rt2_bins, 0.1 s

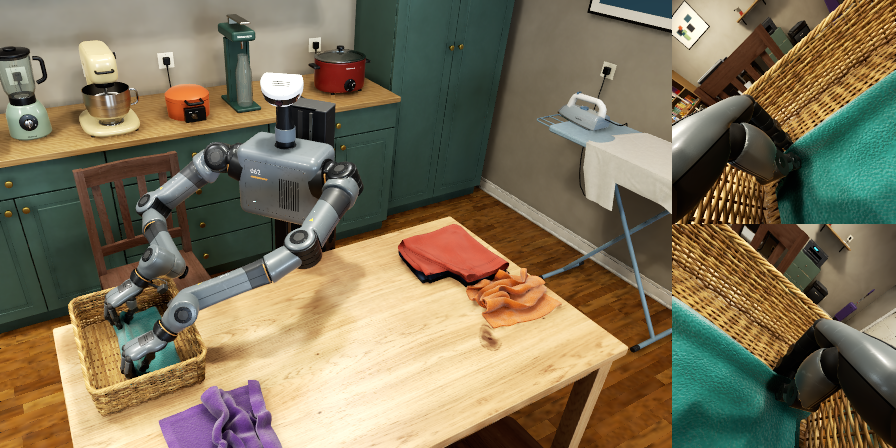R 599 -272 796, 10 -10 -99, 75 -65 14, 7, tips 9 29 123, 24 51 125, 6 55 127, -13 52 122. L 735 -111 796, 16 -12 -98, -74 65 -20, 5, tips 22 -32 124, 24 -54 126, 6 -53 125, -13 -52 122. Base. Camera 1533 719 1915, -80 -29 -53, -36 93 3

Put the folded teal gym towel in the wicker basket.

0 128 128 128 128 128 128 133 128 120 129 129 134 128 128 135 128 127 135 128 128 128 128 128 128 128 136 127 136 128 129 121 127 128 121 128 128 124 127 128 128 128
